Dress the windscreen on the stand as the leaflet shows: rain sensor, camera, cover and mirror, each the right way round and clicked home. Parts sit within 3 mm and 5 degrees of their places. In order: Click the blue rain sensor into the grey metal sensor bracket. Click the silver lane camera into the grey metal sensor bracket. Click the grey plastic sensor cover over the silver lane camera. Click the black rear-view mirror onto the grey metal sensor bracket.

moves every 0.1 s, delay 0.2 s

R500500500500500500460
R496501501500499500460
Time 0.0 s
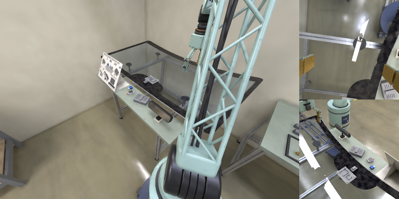C543 R586603449500600500425500434176e556459351

R489503503500498500460
R477507508500496501500
R464511512499493501500
R454513515499489501460
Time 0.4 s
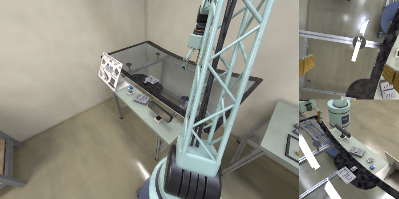C543 R583604450500600500426500432175e555459351

R450514516499487502460
R450515516500487503460
R450516517500486503460
R450515516500485504460
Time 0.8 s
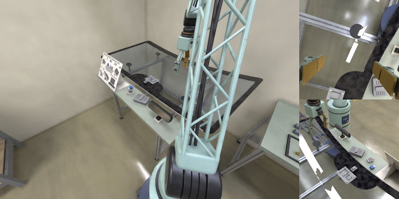C543 R564609456499600498438498421128e548462358

R451515516500485504460
R453516516500485504467
R452516516501484504500
R453517516501484505500
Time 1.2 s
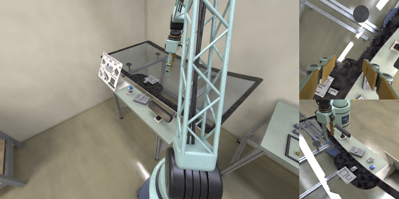C543 R543616463496600496457495410071e540467366

R454517515501484505500
R454517516501484505500
R454517515501483505500
R454519516501483505500
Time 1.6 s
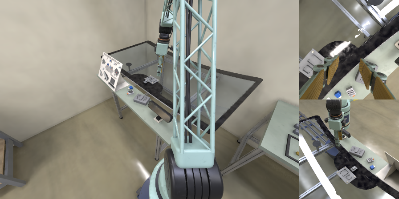C543 R523623470493600494480493402060e531473375

R455519515501484505500
R455520515502485505500
R455521515502485505500
R454522515502484505500
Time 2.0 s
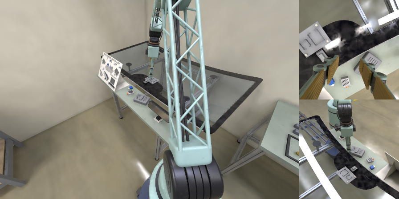C543 R503631476490599492505492400060e522482384

R454524516502484505500
R455525515502486505500
R455527515503487505500
R456529515503487505500
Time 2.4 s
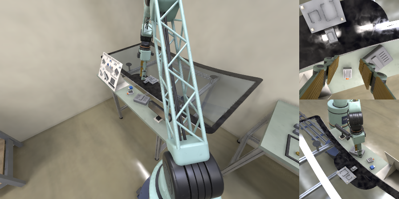C543 R484641483487599490528494404060e513492393

R457531515502488505500
R461531514502489504500
R467531512503491504500
R476525508503495503500
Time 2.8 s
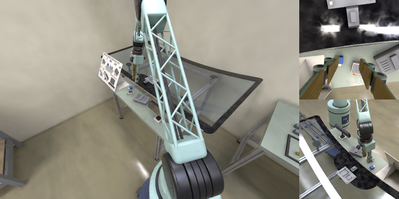C543 R465653489485598488546496411060e502505401

R484519506502498503500
R490513504
R496508503
hold
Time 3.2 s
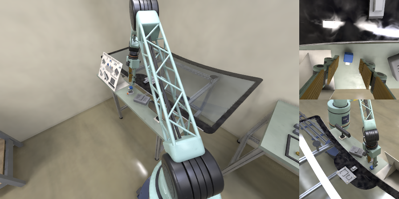C543 R456663492483598488553499415060e496515407

hold
R500500500
hold
hold
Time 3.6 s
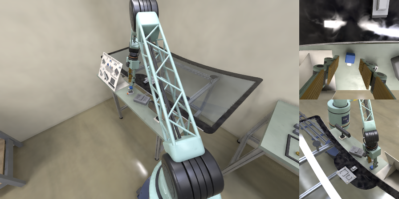C543 R455664493482598489553500415060e495516407

R500503499
R499510497
R498517496
R497520496500500500482
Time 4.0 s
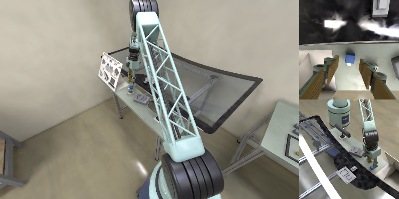C543 R455665493482598489553500415060e495516407

R496519497
R497516498
R498510499
hold
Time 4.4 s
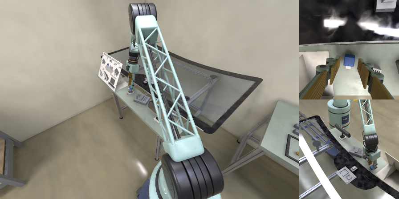C543 R453674491482598489553500415044e494520409

R500500499
R500500499500500500476
R500500500
hold
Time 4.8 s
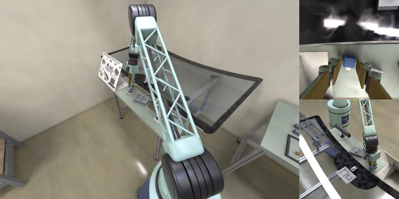C543 R453675491482598489553500415039e494521410

hold
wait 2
R500493500
R501484501
R506469503500499500500
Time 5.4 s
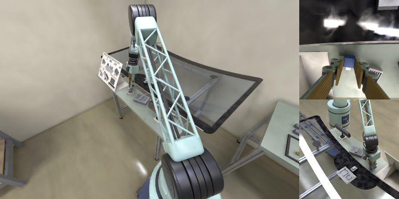C543 R453675491482598489553500415030e494521410

R513461508500497500500
R525460516500496500500
R535469522499496500500
R543480527498496500500
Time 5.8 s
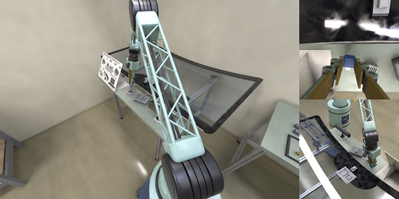C543 R456664492482598490554501416030e496515407

R546488529499496500500
R547496530500496500500
R548500530500496500500
R548503531500496499500
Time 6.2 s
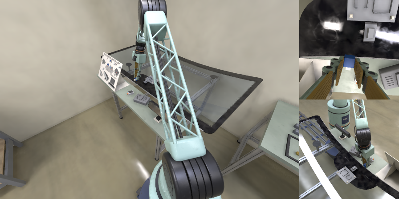C543 R472653502483598487559500419030e506517410

R547505530500496499500
R542508527501497500500
R535510522501498500500
R525512516
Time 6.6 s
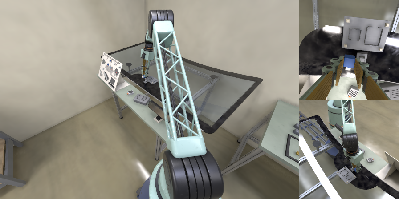C543 R493654515484598485564499423030e517528418

R516512511501499499500
R508510505
R503506502
hold
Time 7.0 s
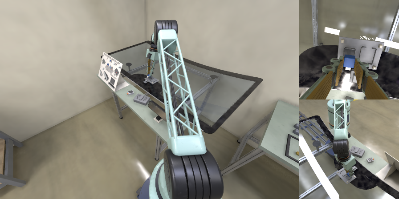C543 R504658522483597485566500425030e524538423

hold
hold
R500501501
R500502502
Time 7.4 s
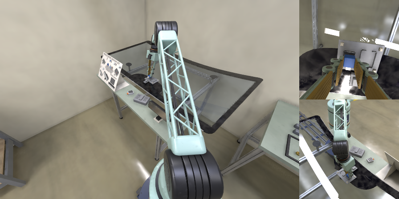C543 R505659523484598486566500425030e524538423

R499504502
R500506501
R500507501501500500500
R500508500
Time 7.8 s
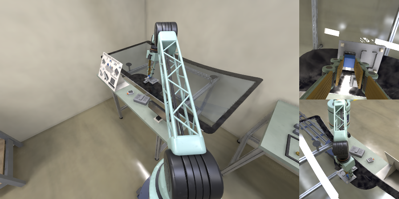C543 R505660523484598485566500425030e524540424

R500507500
R500508500
R500506500
R500506500
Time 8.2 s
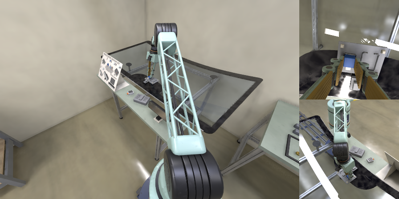C543 R505664523484598486566500425030e524540424

R500507500
hold
hold
R500502500
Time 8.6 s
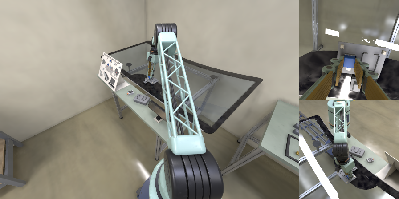C543 R505664524484598486566501425030e524541424

R500499500
R500498500
R500499500500500500500
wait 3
R500499500500500500517
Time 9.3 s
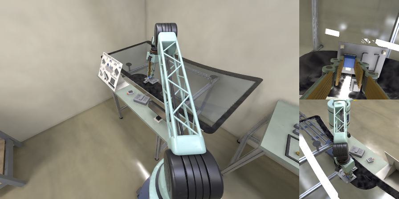C543 R505664523484598487566501425030e524540424

R500500500
hold
hold
hold
hold
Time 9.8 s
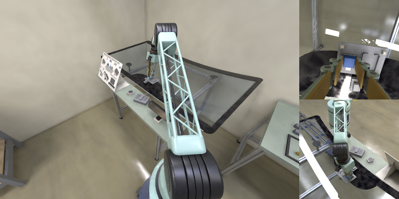C543 R505664523484598487566501425042e524540424

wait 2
R500493500
R498486498
R489481488501502499500
R478483476501504498524
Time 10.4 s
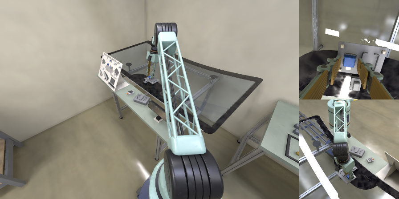C543 R505662523484598486566501425048e524540424

R469486466501505496500
R466491463501505495500
R464496461501506495500
R465497461502507496500
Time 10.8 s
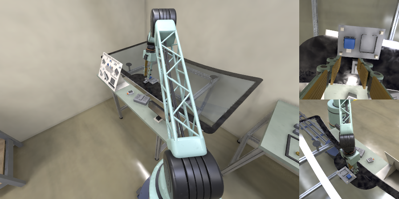C543 R495656513486598489561500421053e519525417

R464498461502507496500
R465498461501507495500
R464500461501507495500
R465502462501507496500
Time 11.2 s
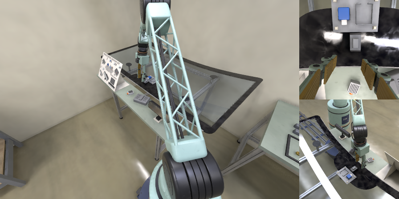C543 R480655496491600495553500415072e507508405

R465505462501507496500
R466508463501506497500
R470511467501505497500
R476514474500504498500
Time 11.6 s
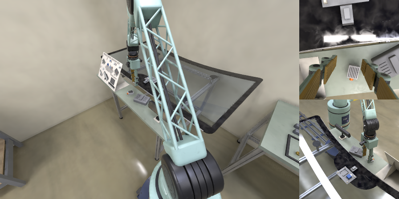C543 R464657480497600499543500410072e495498394

R484516483
R491515491499501500500
R497511496
R499506498
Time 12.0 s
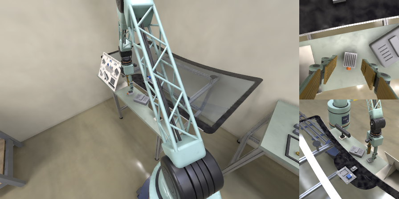C543 R455663470500600500538500408072e487497390

R500502500
hold
hold
hold
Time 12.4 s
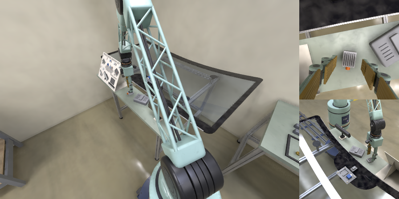C543 R455665469500600500538500408072e485498391

R500506500
R500513500
R500520500
R500521499500500500482
R500517499
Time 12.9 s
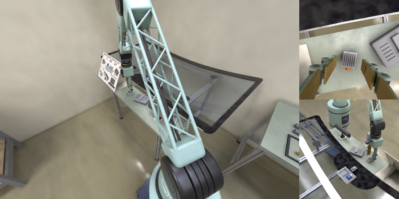C543 R455668469500600500538500408072e485500392

R500513500
R500507500
hold
hold
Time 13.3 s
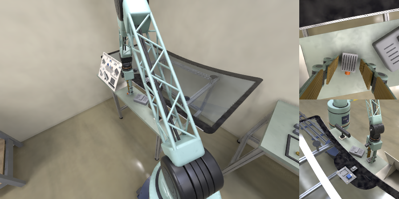C543 R455675469500600499538499408056e484504395

R500499500501500500476
hold
R500500500
hold
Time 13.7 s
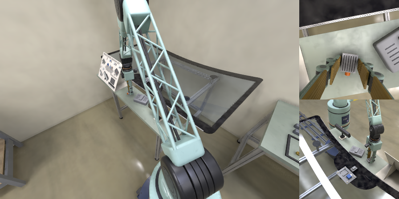C543 R455676469500600500538500408045e484504395

hold
hold
R500493500500501500500
R501484500500504500500
R503470502500514500500
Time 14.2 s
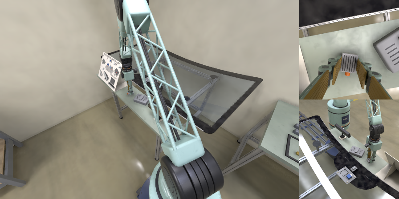C543 R455676469500600500538500408043e484504395

R507462505499525500500
R514459510499533500500
R520464515499537500500
R524472518499538500500
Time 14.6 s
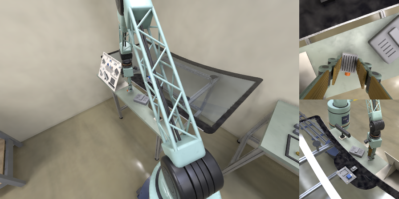C543 R456665470500600501519501402043e487498391

R527479520499538500500
R529485521500539499500
R530489522500539499500
R529493521500539499500
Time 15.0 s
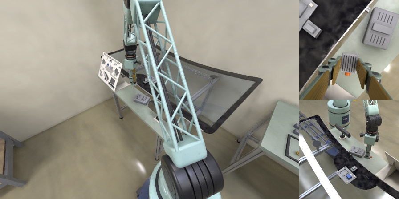C543 R466652477499600500463499407043e494493390

R529495522501539499500
R530498521501539499500
R530499522501539500500
R530501522501539500500
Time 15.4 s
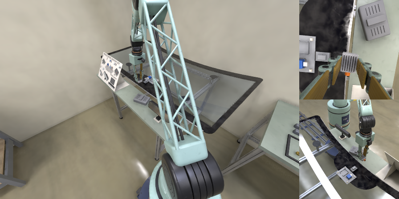C543 R478648486500600499418499443043e502495393

R530501522500539499500
R531502523501539499500
R532504523501539499500
R534506524501538499500
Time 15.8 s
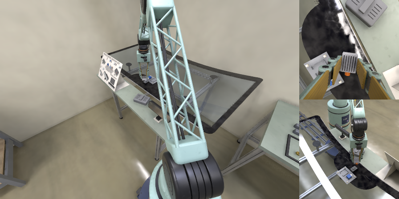C543 R491648495499600499400499499043e509499399

R534508525501537499500
R531514523501532500500
R526516519501526500500
R518518513502517499500
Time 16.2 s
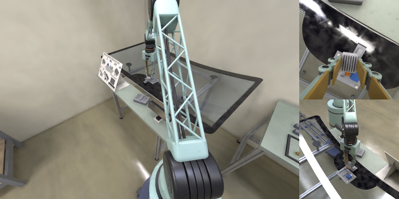C543 R506651505500600499415501553043e517507405

R510516507502509499500
R504510502
R501505501501501499500
hold
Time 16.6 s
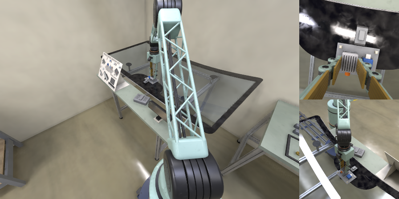C543 R514658511499600499434500575043e522514410

R500501500
hold
hold
R500504499
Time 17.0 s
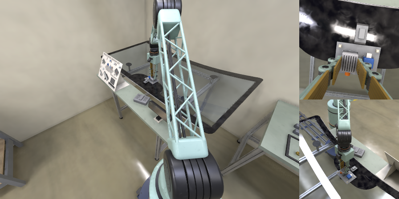C543 R514659512500600500434500575043e522514411

R499508499
R499510500
R500509500
R500508500
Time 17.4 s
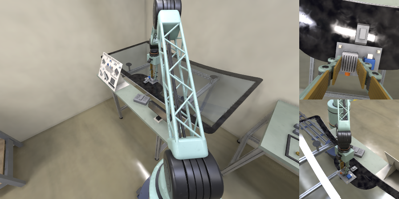C543 R514662511500600500434500575043e522515411

R500508500
R500506500
R500507500
hold
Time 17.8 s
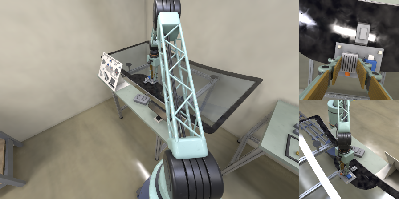C543 R514664512500600500434500575043e522517412

hold
R500502500
R500499500
R500498500
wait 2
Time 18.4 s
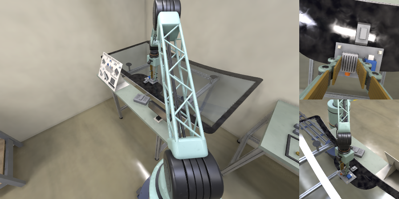C543 R514664511500600500434500575043e522516412

R500499500500500500515
R500500500500500500511
hold
hold
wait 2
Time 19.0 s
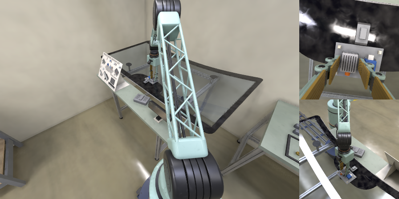C543 R514664511500600500434500575054e522516412

hold
R500494500
R499487497
R494481485500498500500
R487482470500496500500
R482486459500494500500
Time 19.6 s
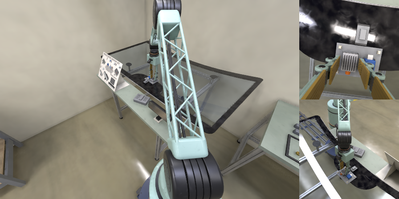C543 R514661510500600500434500575054e521515411

R480491454499492500500
R480496452499492500500
R480497451498491500500
R479498451498491500500
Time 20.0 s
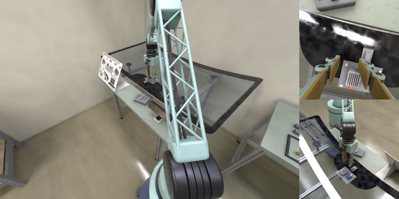C543 R506656493500600501427499568054e518501401

R480500452498491500500
R480500451498491500500
R480501451497491500500
R480503451497491500500
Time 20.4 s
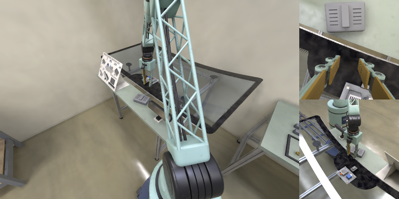C543 R497655472500600502419499558054e512489390

R480505453498492500500
R482506459498494500500
R485507465498495500500
R490510476
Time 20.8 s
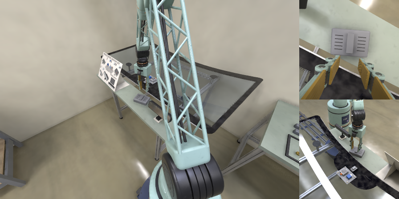C543 R489657452500600502412499548054e507480380

R494510484498498501500
R497508492
R499505497
hold
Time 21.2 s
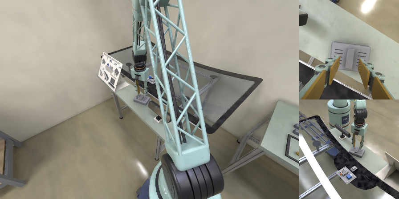C543 R485661442500600501410500544054e503479377

R500501500
R499500500499500500500
hold
hold
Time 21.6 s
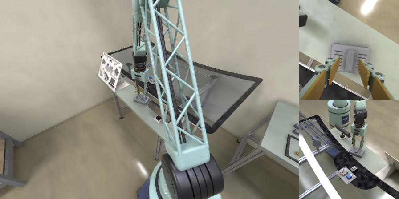C543 R484662442500600500410500544054e503479378

R500505501
R500511502
R500516502
R500516501500500500482
